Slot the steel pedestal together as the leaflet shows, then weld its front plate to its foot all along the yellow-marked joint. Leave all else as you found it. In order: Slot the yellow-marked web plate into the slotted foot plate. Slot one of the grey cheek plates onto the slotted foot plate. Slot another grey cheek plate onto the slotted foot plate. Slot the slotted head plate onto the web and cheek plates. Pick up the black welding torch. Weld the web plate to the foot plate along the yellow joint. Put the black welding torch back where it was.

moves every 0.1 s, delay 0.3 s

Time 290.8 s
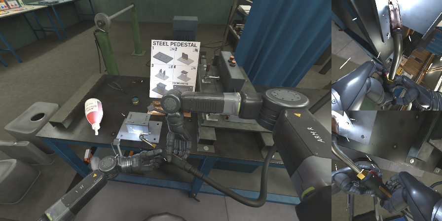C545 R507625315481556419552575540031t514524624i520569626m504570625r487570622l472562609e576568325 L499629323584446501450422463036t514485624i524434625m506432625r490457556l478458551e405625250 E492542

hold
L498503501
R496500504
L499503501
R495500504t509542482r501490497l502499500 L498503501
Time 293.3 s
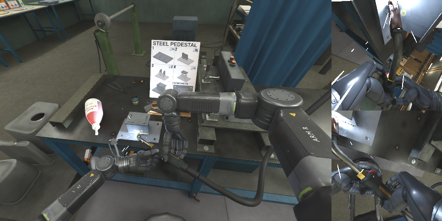C545 R504625315481556419552575540031t514524624i520569626m504570625r487570622l472562609e574568326 L496629324584446501450422463036t514485624i524434625m506432625r490457556l478458551e404624250 E492542

L498503501
R495500504
R495500504
R495500504 L499503501
hold
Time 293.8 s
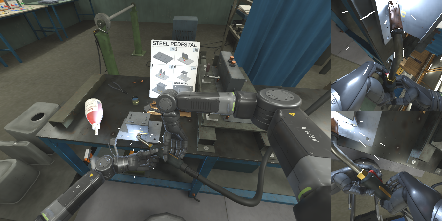C545 R504625315481556419552575540031t514523624i520569626m504570625r487570622l473562609e573568326 L495629324584446501450422463036t514485624i524434625m506432625r490457556l478458551e404624249 E492542

R495500504 L499503501
R495500504 L499503501
L498503501
R495500504
R495500504 L499504501
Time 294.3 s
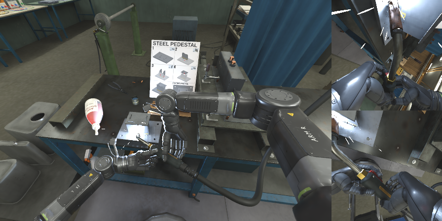C545 R503625315481556419552575540031t514524624i520569626m504570625r487570622l472562609e572568326 L495629324584446501450422463036t514485624i524434625m506432625r490457556l478458551e404624249 E492542

L499504501
R495500504
R495500505 L499503501
R495500505 L498503501
R495500504
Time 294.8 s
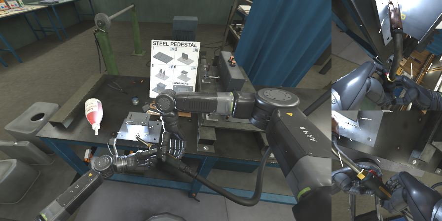C545 R503625315481556419552575540031t514524624i520569626m504570625r487570622l472562609e572568326 L494629324584446501450422463036t514485624i524434625m506432625r490457556l478458551e403624249 E492542

R495500504t509542482l500501500 L499503501
hold
R495500504 L499503501
R495500504 L499503501
hold
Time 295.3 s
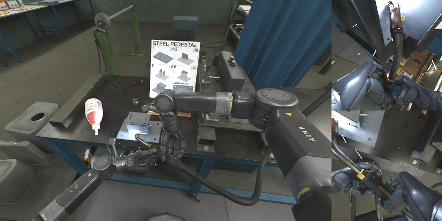C545 R502625316481556419552575540031t514524624i520569626m504570625r487570622l472562609e571568326 L493629324584446501450422463036t514485624i524434625m506432625r490457556l478458551e403624249 E492542

R495501504 L499504501
R495501504 L499504501
L498503501
R495500504
R495500504 L499503501
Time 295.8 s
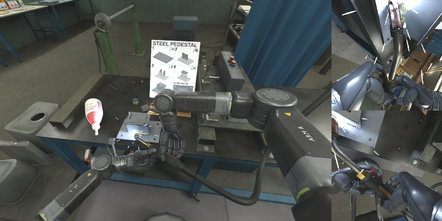C545 R502626316481556419552575540031t514524624i520569626m504570625r487570622l472562609e571569327 L493629324584446501450422463036t514485624i524434625m506432625r490457556l478458551e403624249 E492542

R495500504 L499503501i496523491m500520491
hold
hold
hold
hold
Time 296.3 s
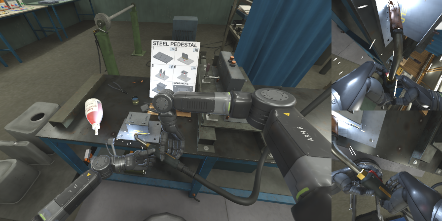C545 R501626316481556419552575540031t514524624i520569626m504570625r487570622l472562608e570569327 L492630324584446501450422463036t514485624i524434625m506432625r490457556l478458551e403624249 E492542

R496500504
L499503501
R495500504
L499503501
R495500504 L499503501
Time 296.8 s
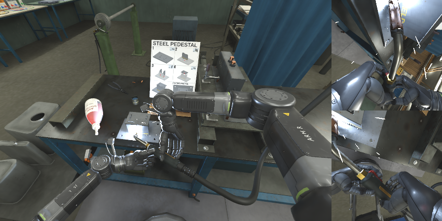C545 R501626316481556419552575540031t514524624i520569626m504570625r487570622l472562608e570569327 L492630324584446501450422463036t514485624i524434625m507432624r490457556l478458551e403624249 E492542

R495500504 L499503501
L499503501
R495500504 L499503500
R495501504t510542482r500491498l499500500 L499503500
R495501504 L499503501
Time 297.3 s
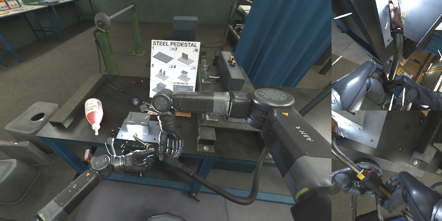C545 R500626316481556419552575540031t514524624i520569626m504570625r487570622l472562608e569569327 L491630324584446501450422463036t514485624i524434625m507432624r490457556l478458551e402624249 E492542

R495500504 L499503501
Re506492500
R495500504 L499503501
hold
R495500504 L499503501t506453482m499519493
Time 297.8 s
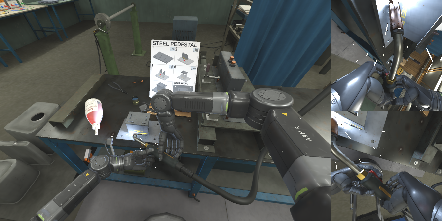C545 R499626316481556419552575540031t514524624i520569626m504570625r487570622l472562608e569569327 L491630324584446501450422463036t514485624i524434625m507432624r490457556l478458551e402623249 E492542

R495500504 L499503501
hold
R495500504 L499503501
R495501504 L499503501
R495501504 L499503501
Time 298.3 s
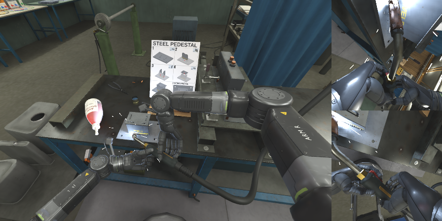C545 R499626316481556419552575540031t514524624i520569626m504570625r487570622l472562608e568568327 L490630324584446501450422463036t515485624i524434625m508432625r490457556l478458551e402623249 E492542

R495500504 L499503501
R495500504 L499503501
R495500504 L499503501
R495500504 L499503501
R495500504 L499503501
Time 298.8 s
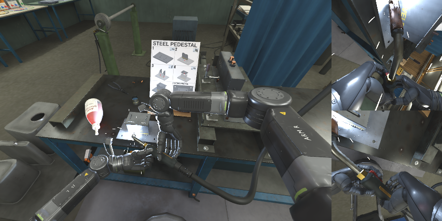C545 R498626316481556419552575540031t514524624i520569626m504570625r487570622l472562608e568568327 L490630324584446501450422463036t515485624i524434625m508432625r490457556l478458551e402623249 E492542

R495500504 L499503501
R495500505 L499503501
R495500505 L499503501
R495500504 L499503501
R495500504 L499503501
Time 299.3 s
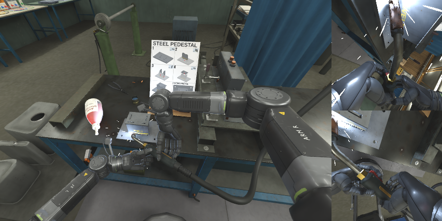C545 R498626316481556419552575540031t514524624i520569626m504570625r487570622l472562608e567568327 L489630324584446501450422463036t515485624i524434625m508432625r490457556l478458551e402623249 E492542

R495501504 L499503501
R495501504 L499503501
R495500504 L499503501
R495500504
R495500504 L499503501
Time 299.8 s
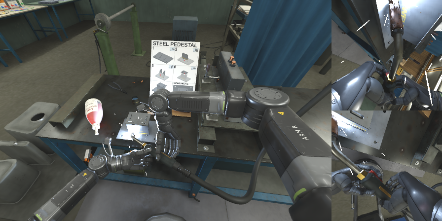C545 R497626316481556419552575540031t514523624i520569626m504570625r487570622l472562608e566568327 L488630325584446501450422463036t515485624i525434625m508432625r490457556l478458551e401623249 E492542

R495501504 L499503501
R494500505 L499503501
L499503501
R495500504 L499503501
R495501504
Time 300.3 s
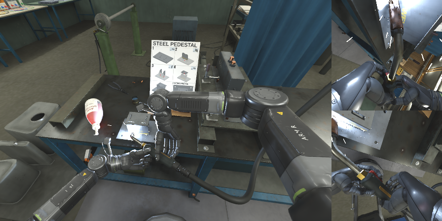C545 R497626317481556419552575540031t514523624i520569626m504570625r487570622l472562608e566569327 L488630325584446501450422463036t515485624i525434625m508432625r490457556l478458551e401623248 E492542

L499503501
R495500504 Lt507453482
R494500504 L499503501
L499503501
L499503501
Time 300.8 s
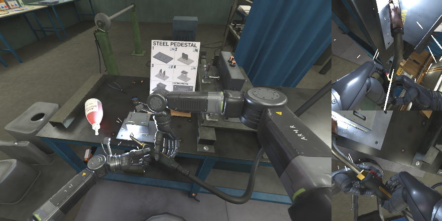C545 R496626317481556419552575540031t514523624i520569626m504570625r487570622l472562608e565569328 L487630325584446501450422463036t515485624i525434625m508432625r490457556l478458551e401623248 E492542

R495501505r501491497l501501500 L499503501
R494501505
L499503501
R495500504l501499500
R495500504 L499503501
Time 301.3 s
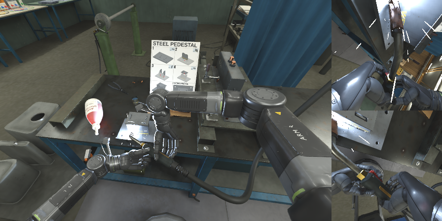C545 R495626317481556419552575540031t514523624i520569626m504570625r487570622l472562608e565569328 L487630325584446501450422463036t515485624i525434625m508432625r490457556l478458551e401623248 E492542

hold
R494500504 L499503501
hold
R494501505 L499503501
L499503501
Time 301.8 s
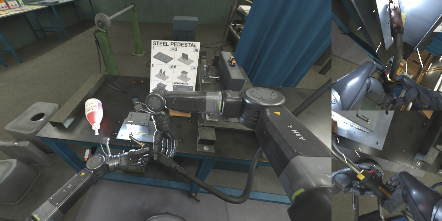C545 R495626317481556419552575540031t514523624i520569626m504570625r487570622l472562608e564569328 L486630325584446501450422463036t515485624i525434625m508432625r490457556l478458551e401623248 E492542

hold
R495500504 L500503501
L499503501
R494500504
L499503501
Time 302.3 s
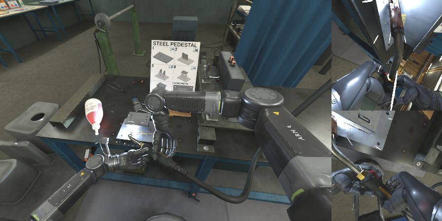C545 R494626317481556419552575540031t514523624i520569626m504570625r487570622l472562608e564569328 L486630325584446501450422463036t515485624i525434625m508432625r490457556l478458551e400622248 E492542

R494501505 L499503501
L499503501
R494501505t511543481r501492498l501500500 L499503501
hold
R494500504 L499502501
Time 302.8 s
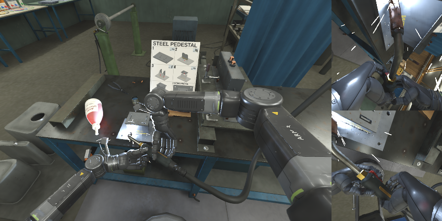C545 R494626317481556419552575540031t514523624i520569626m504570625r487570622l472562608e563569328 L485630325584446501450422463036t515485624i525434625m508432625r490457556l478458551e400622248 E492542

hold
hold
R495501505 L500503501
hold
hold
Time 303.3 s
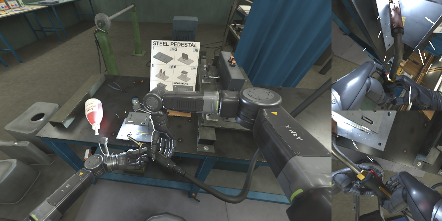C545 R493626317481556419552575540031t514524624i520569626m504570625r487571622l472562608e562569328 L484630325584446501450422463036t515485624i525434625m508432625r490457556l478458551e400622248 E492542

hold
Lt505463490i497517494m498515495
R495500504 L500502501t501487499i499506499m499505499
Lt500501500i500499500m501500500
Lt500501500m501499500
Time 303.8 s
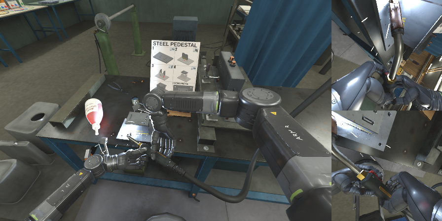C545 R493626317481556419552575540031t514523624i520569626m504570625r487571622l472562608e562569328 L484630325584446501450422463036t515485624i525434625m508432625r490457556l478458551e400622248 E492542

Lt500500499i500498500m501498500
Lt500500499i499498500m500498500
Lt500501500i499493500m499495500r500501501l500501501
Lt500504500i499486499m499489500r500501502l501503503
Lt500508500i499482499m498483499r500502506l501503504
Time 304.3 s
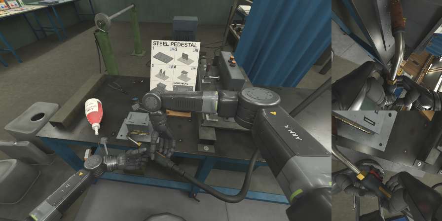C545 R492626317481556419552575541031t515523624i520569626m504570625r487570622l472562608e562569328 L484630325584446502450421463044t515490624i525431626m508429625r490457556l478458551e400622248 E492542

R497501504 Lt500507500i500485500m499486500r500501504l501501505
Lt500503500i500493500l500500504
Lr500502503l500500502
Lt500499500r500502503l500500502
L498503502r500501503
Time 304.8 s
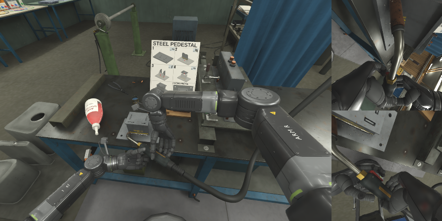C545 R492626317482556419552575541031t515523624i520568626m504569625r487570622l472562608e561569328 L484630325584446502450421463071t515497624i524411625m507411625r490459561l479461556e400622248 E492542

R497501504 Lr500500502l500500502
R496501504 L497503502
L497502501r500499501l501500501
R497499501 L498500499r500499501
R499496497 L499498497
R501490491 L498501497
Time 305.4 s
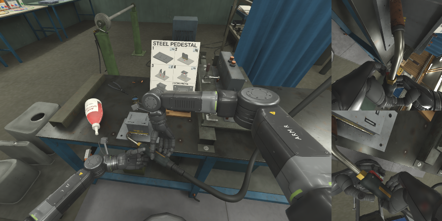C545 R492626317482556419552575541031t515523624i520568626m504569625r487570622l472562608e561569328 L484630325584446502450421463070t515496624i524411625m507410625r490461565l478461559e400622248 E492542

R503486485 L494505499
R506483482 L488508500
R510483480 L483509499
R519483480t505541482i500471489 L480506494e483492480
R526483481e537485494 L479500488e478488476
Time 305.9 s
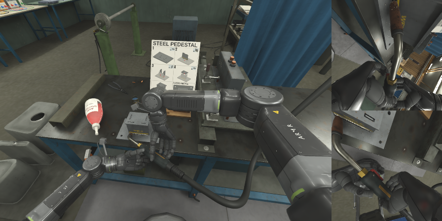C545 R493623314481557420552575541031t518524624i520570626m504569625r488569621l473560608e563567328 L484629324584446502450421463070t515496624i524411625m507410625r490460566l479461559e399622246 E492542

R533484482t501541483m500485494l500502501e541484491 L478491482
R535484482 L479486477
R534486482 L479482475
R531487484 L479482474
R523490488t504542481i498473490 L478481475
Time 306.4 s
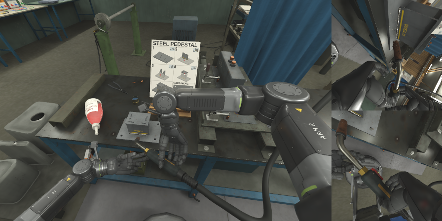C545 R503614303481557420552575541030t520524625i522570626m504569625r488568621l473562609e576563326 L475629319584446502450421463071t515496624i524411625m507410625r490460566l479461559e393618241 E492542

R514493494 L479482475
R505497498 L480483476
R501499501 L481485479
Rt504543481i496474490l501499499 L485489484
L491493490
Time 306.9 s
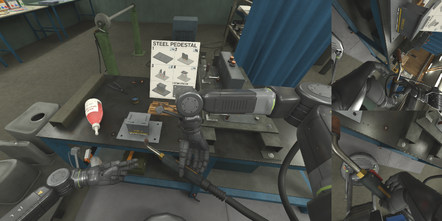C545 R517609296481557420552575540031t517523625i524568626m503569624r488569621l473564609e590560321 L465620306584446502451421463071t515496624i524411625m507410625r490460566l479461559e382609229 E492542

L496498496
hold
hold
Rt503542481
hold
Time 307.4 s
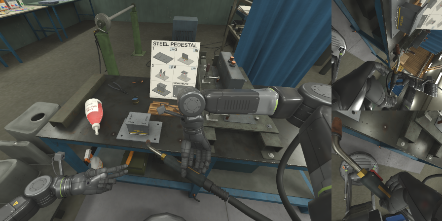C545 R518609296481556420552575540031t517523625i521569626m503569624r487569621l473564608e591560321 L459614298584446502451421464071t515496624i524411625m507410625r490460566l479461559e376601222 E492542

hold
hold
hold
hold
hold
